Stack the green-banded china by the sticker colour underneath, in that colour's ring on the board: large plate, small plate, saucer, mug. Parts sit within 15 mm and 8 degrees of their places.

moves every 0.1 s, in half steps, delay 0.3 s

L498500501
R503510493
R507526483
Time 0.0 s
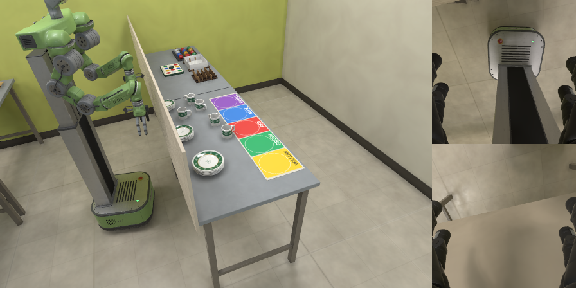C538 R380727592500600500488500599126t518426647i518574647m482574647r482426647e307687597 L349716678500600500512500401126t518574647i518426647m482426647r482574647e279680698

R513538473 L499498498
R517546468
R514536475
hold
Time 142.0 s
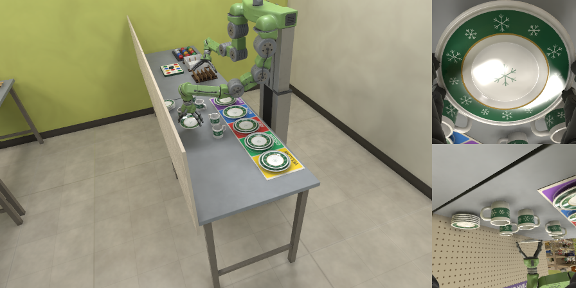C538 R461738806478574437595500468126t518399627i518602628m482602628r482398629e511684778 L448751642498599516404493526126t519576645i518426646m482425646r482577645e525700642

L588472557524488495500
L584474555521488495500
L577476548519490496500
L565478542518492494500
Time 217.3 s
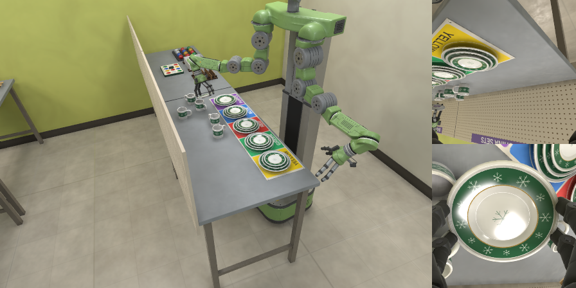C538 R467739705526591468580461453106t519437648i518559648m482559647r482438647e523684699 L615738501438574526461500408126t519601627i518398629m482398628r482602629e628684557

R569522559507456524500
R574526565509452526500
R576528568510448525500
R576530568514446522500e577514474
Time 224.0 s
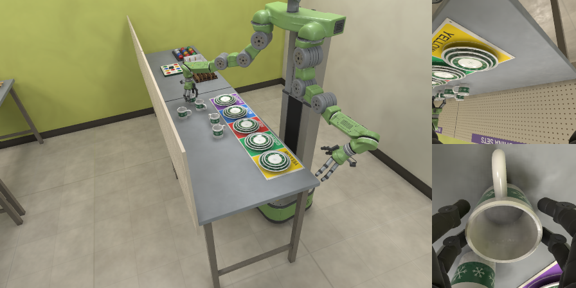C538 R435764743500600500552500585067t518459647i518542647m482542647r482458647e503682712 L615738502438574526461500408126t519601627i518398629m482398628r482602629e628684557

Rt500508498i500487497m500488497r500513497
Rt500514496i500477494m500478494r500522494
Rt500516496i500476494m500477494r500524494
Ri500476494
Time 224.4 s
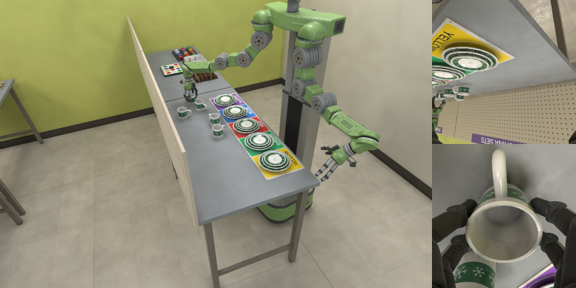C538 R435764743500600500552500585054t519465647i518535647m482534647r482465647e503682712 L615738501438574526461500408126t519601627i518398629m482398628r482602629e628684557

hold
Rr500523494
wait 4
R502494499
hold
hold
hold
R503486500
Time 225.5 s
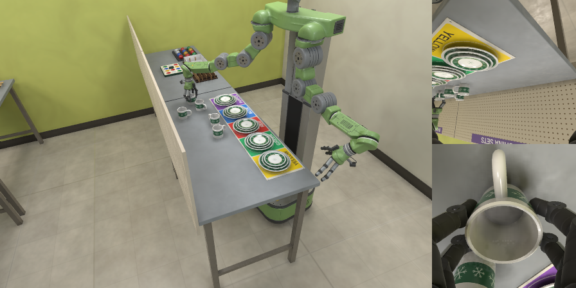C538 R435764743500600500552500585052t519466646i518534647m482534646r482466646e503682712 L615738502438574526461500408126t519601627i518398629m482398628r482602629e628684557

R503472500
R504456499
R505444497
R509434489498502497500
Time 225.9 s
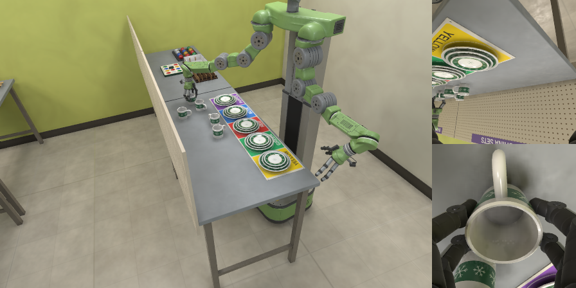C538 R435762743500600500552500585052t519466646i518534647m482534646r482466646e504681712 L615738502438574526461500408126t519601627i518398629m482398628r482602629e628684557

R518428477494504495500
R533436457490510490500e517492486
R545448439487514485500
R552464425483516483500
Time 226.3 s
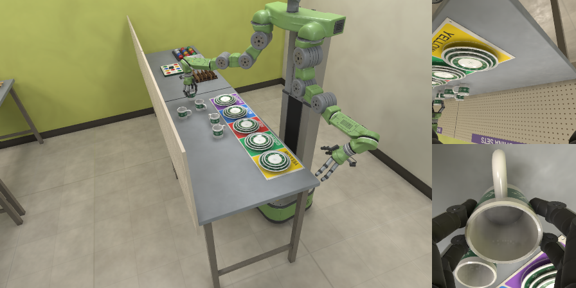C538 R436750741501600499553501585052t519466646i518534647m482534646r482466646e506678710 L615738502438574526461500408126t519601627i518398629m482398628r482602629e628684557

R556474420482516481500
R558482419482516478500
R558484419482518478500
R555484426485516479500
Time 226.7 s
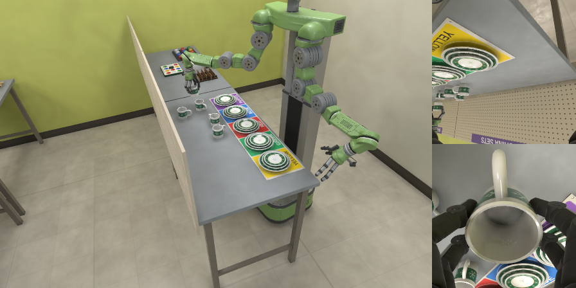C538 R446740727510599488562503579052t519466646i518534647m482534646r482466646e512678705 L615738502438574526461500408126t519601627i518398629m482398628r482602629e628684557

R550486432486514480500
R541488441487512482500
R535490453490510485500
R522494472493506490500
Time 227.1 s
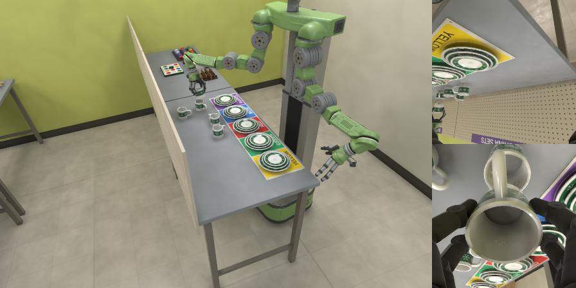C538 R458737710521595475571503570052t519466646i518534647m482534646r482466646e518677700 L615738501438574526461500408126t519601627i518398629m482398628r482602629e628684557

R509498491
hold
hold
hold
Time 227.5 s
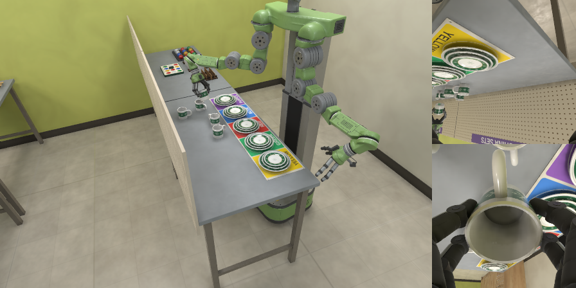C538 R464735701527591468575501566052t519466646i518534647m482534646r482466646e520676698 L615738501438574526461500408126t519601627i518398629m482398628r482602629e628684557

hold
hold
R504500502
hold
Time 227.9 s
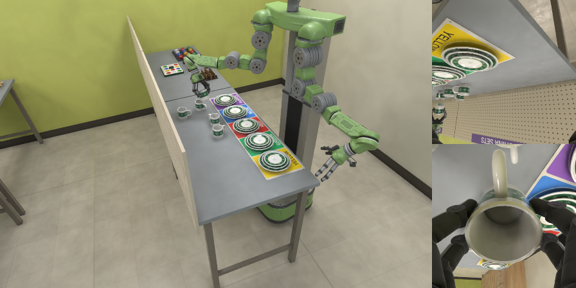C538 R463735702527591468575500566052t519466646i518534647m482534646r482466646e520675699 L615738501438574526461500408126t519601627i518398629m482398628r482602629e628684557

R501498502
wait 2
R511500475503502500500
R520500446506504501500
R528502423507506503500
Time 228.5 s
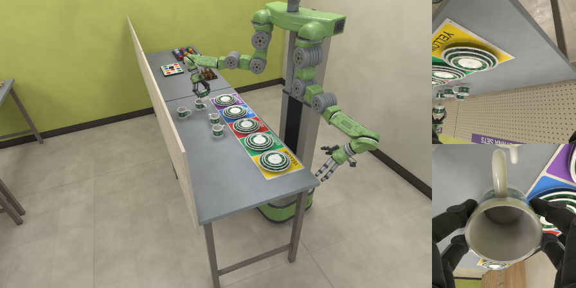C538 R464735702528591468575500566052t519466646i518534647m482534646r482466646e520676699 L615738501438574526461500408126t519601627i518398629m482398628r482602629e628684557

R530502412508508504500
R533502402508508504500
R535502398507508503500
R535504398507508503500
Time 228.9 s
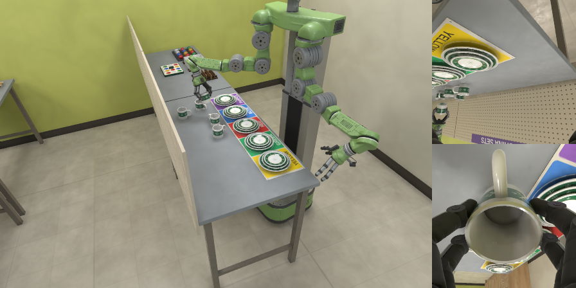C538 R468736686524593472578499562052t519466646i518534647m482534646r482466646e529681691 L615738501438574526461500408126t519601627i518398629m482398628r482602629e628684557

R534504397507508503500
R537504397507510503500
R541504399508510504500
R547504405508510504500
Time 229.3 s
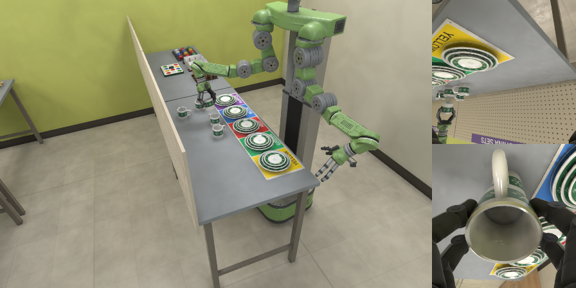C538 R475737667521595476581497558052t519466646i518534647m482534646r482466646e537686685 L615738501438574526461500408126t519601627i518398629m482398628r482602629e628684557

R554504407507510503500
R561504414507510503500i501476493m501478494r501523494
R568504419508510504500
R576504424506510505500
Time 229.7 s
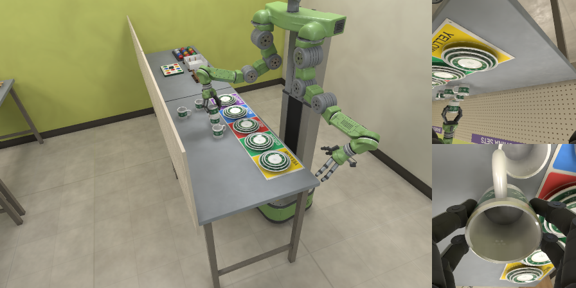C538 R485738642516597482586495551052t519466646i518534647m482534646r482466646e546695678 L615738501438574526461500408126t519601627i518398629m482398628r482602629e628684557

R582506429506510505500
R588504437508510504500
R592504446507510503500
R597504450505510504500
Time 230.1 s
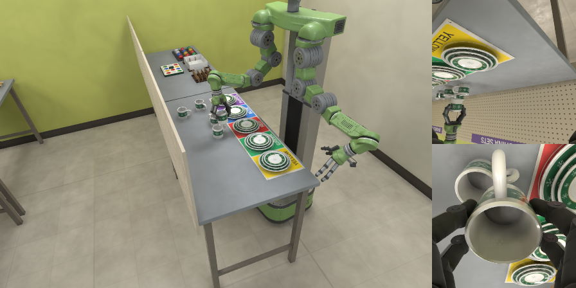C538 R499740627511598487589496545052t519466646i518534646m482533646r482466646e552699677 L615738501438574526461500408126t519601627i518398629m482398628r482602629e628684557

R598504454505508504500
R599504456507508503500
R601504455507510503500
R599504453506510505500i501476494m501478495r501523494
